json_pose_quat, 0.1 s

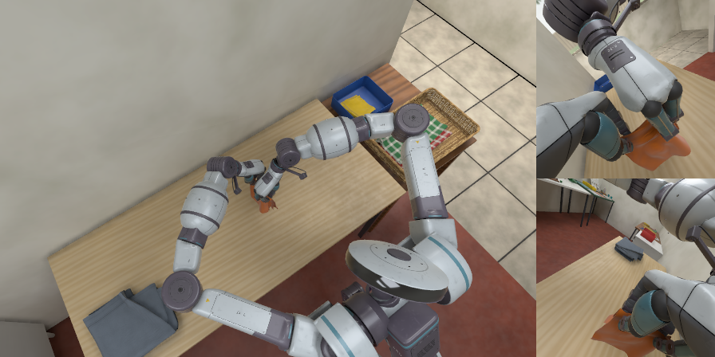R 651 66 206, 0 0 -100, 0 100 0, 0, tips 21 47 154, 28 67 155, 9 66 156. L 743 67 208, 1 0 -100, 0 100 0, 0, tips 22 -46 154, 28 -66 155, 3 -61 154. Base. Camera 181 331 1500, 38 -22 -90, -57 -82 -4
{"right": {"position": [0.651, 0.066, 0.206], "rotation": [0.001, 0.002, -1.000, 0.002], "gripper": 0.000, "thumb": [0.021, 0.047, 0.154], "index": [0.028, 0.067, 0.155], "middle": [0.009, 0.066, 0.156]}, "left": {"position": [0.743, 0.067, 0.208], "rotation": [0.004, -0.001, 1.000, 0.000], "gripper": 0.000, "thumb": [0.022, -0.046, 0.154], "index": [0.028, -0.066, 0.155], "middle": [0.003, -0.061, 0.154]}, "base": [0.000, 0.000, 0.000]}

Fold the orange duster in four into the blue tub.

{"right": {"thumb": [0.027, 0.088, 0.135], "index": [0.029, 0.042, 0.143], "middle": [0.007, 0.051, 0.148]}, "left": {"position": [0.744, 0.067, 0.208], "thumb": [0.026, -0.084, 0.136], "index": [0.029, -0.042, 0.144], "middle": [0.007, -0.048, 0.148]}, "base": [0.003, -0.035, 0.000]}
